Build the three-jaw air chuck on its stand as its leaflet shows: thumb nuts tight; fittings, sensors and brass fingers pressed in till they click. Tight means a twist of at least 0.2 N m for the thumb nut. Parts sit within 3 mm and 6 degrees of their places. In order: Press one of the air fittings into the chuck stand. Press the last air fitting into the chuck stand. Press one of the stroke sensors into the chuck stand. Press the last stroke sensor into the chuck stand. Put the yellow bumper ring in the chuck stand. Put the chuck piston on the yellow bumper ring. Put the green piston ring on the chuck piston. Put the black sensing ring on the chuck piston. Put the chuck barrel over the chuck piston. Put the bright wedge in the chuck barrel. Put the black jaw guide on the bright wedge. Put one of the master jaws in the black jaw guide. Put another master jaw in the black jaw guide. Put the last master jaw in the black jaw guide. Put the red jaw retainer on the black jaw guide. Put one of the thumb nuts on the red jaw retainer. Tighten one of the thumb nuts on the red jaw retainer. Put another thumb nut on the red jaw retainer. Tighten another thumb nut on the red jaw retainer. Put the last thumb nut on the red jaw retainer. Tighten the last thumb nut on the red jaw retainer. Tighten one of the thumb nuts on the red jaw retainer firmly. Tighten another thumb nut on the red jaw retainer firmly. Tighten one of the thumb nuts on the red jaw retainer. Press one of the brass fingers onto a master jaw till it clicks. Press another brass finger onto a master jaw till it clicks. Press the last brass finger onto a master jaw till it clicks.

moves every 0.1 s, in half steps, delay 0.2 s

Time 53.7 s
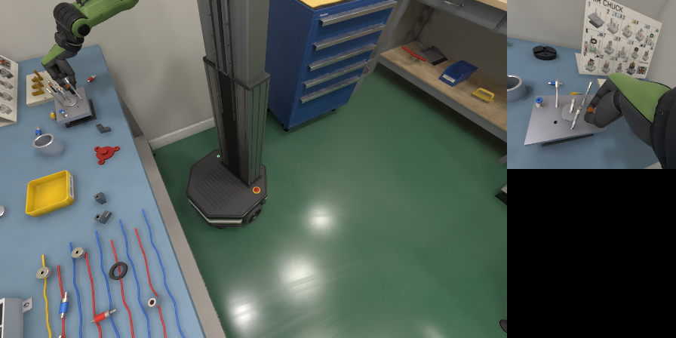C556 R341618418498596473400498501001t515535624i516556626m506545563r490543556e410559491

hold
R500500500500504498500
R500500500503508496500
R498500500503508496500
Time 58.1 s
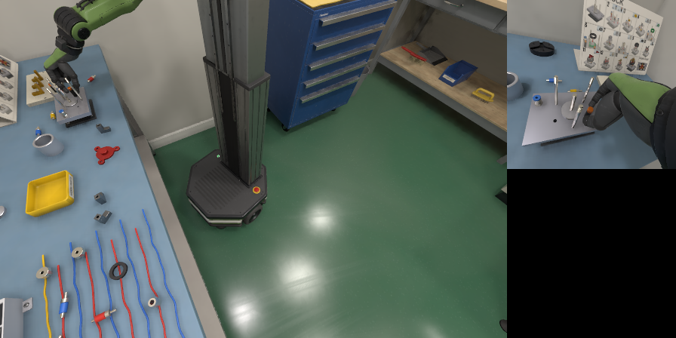C556 R341621418500597474400501503011t516529624i515566625m506543574r490541566e411561489

R491442503506510501500
R481444507512508504500
R464468511519498505500
R451496515525488506500t500497500i500502500
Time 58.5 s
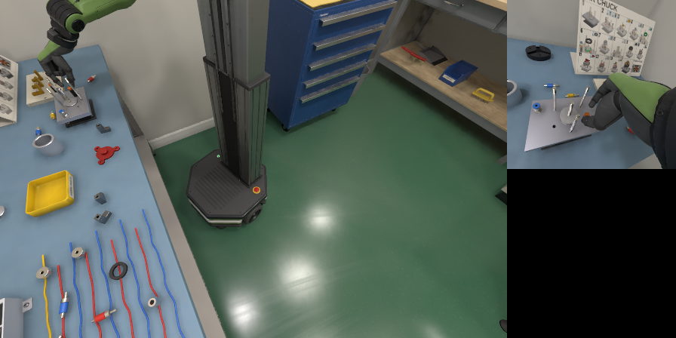C556 R340611419498597477400500509011t516529624i515566625m506543574r490541566e406558490

R449514518528482504500
R450520521528480504500
R450522523528480504500
R450520525528480504500
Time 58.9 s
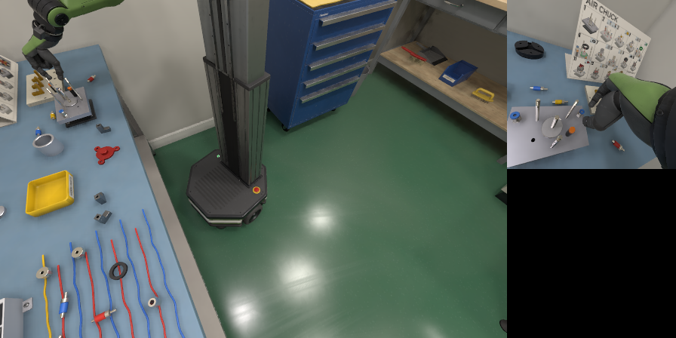C556 R330611423495600494400495499014t515526624i515567625m506544574r490541566e400559486

R452518525528480502500
R454518523526480502500
R458516522524482502500
R462512523522484501500
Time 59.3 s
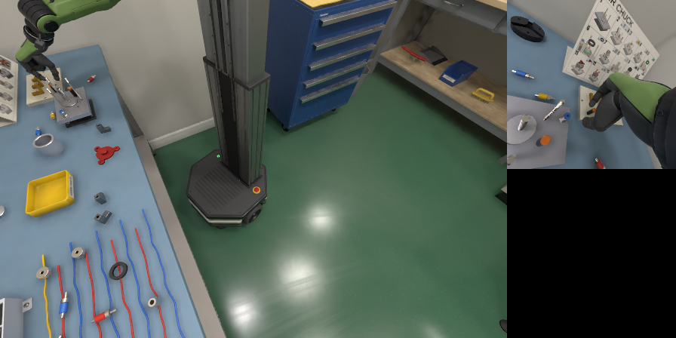C556 R321615428493599512401495485015t515526624i515567625m506544574r490541566e396560483

R467508519518486501500
R473506516514488500500
R480506513512492500500
R484504512510494500500
